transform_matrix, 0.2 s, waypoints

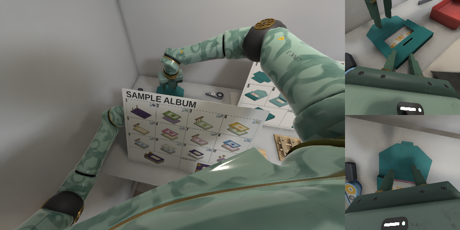R 599 -186 41, 25 -2 -97, -15 -99 -1, 47. L 499 -74 26, 30 -77 -56, -95 -17 -27, 34. Base. Camera 135 -25 543, 50 -19 -85, -36 -93 0
right matrix: 0.957 -0.155 0.245 0.599 -0.153 -0.988 -0.024 -0.186 0.246 -0.015 -0.969 0.041; gripper: 0.047
left matrix: -0.118 -0.946 0.302 0.499 -0.608 -0.172 -0.775 -0.074 0.785 -0.275 -0.555 0.026; gripper: 0.034
base: 0.000 0.000 0.000

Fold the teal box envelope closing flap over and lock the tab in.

right matrix: 0.939 -0.024 0.344 0.619 -0.021 -1.000 -0.013 -0.197 0.344 0.004 -0.939 0.040; gripper: 0.033
left matrix: -0.093 -0.954 0.286 0.498 -0.623 -0.169 -0.764 -0.074 0.777 -0.250 -0.578 0.014; gripper: 0.032
